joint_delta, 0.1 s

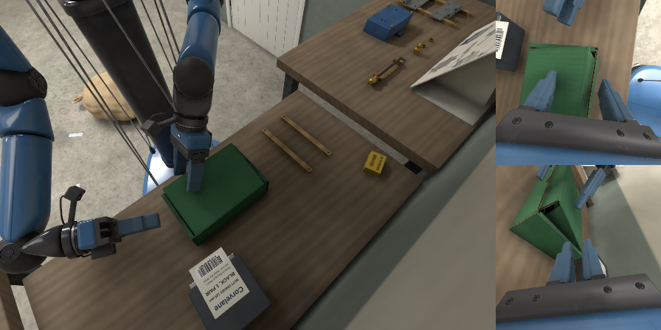R joints 25 2 72 76 -95 -2, 452 -153 96, 28 94 -20, 32 11 94, 17. L joints -33 -10 108 14 -65 120, 399 -48 91, 34 -48 -81, -94 -8 -34, 66. Torso joints 764. Base. Camera 693 -62 586, -42 26 -87, 57 82 -3

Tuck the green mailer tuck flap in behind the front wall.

R503503499498497501500 L498498477503522497499 B500500500
